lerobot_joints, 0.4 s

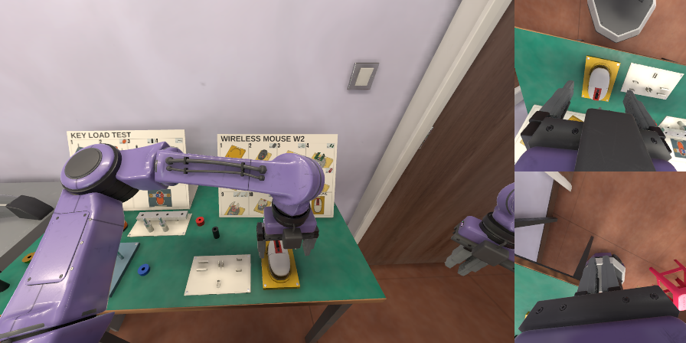R joints 94 83 102 109 -35 -132 -66, 435 -405 912, 0 0 -100, -60 -80 0, 12. L joints 117 25 89 112 -28 -109 -42, 358 7 953, 0 -1 -100, -27 96 -1, 94. Torso joints 605. Base. Camera 135 19 1336, 78 18 -59, 22 -97 0
{"right_j1.pos": 93.7, "right_j2.pos": 82.5, "right_j3.pos": 102.4, "right_j4.pos": 109.5, "right_j5.pos": -35.4, "right_j6.pos": -132.5, "right_j7.pos": -66.3, "right_grip.pos": 12, "left_j1.pos": 117.1, "left_j2.pos": 24.9, "left_j3.pos": 89.0, "left_j4.pos": 112.0, "left_j5.pos": -27.8, "left_j6.pos": -109.4, "left_j7.pos": -41.8, "left_grip.pos": 100, "t1.pos": 605.1, "forward.pos": 0.0, "left.pos": 0.0, "turn_left.pos": 0.0}

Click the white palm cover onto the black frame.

{"done": true}
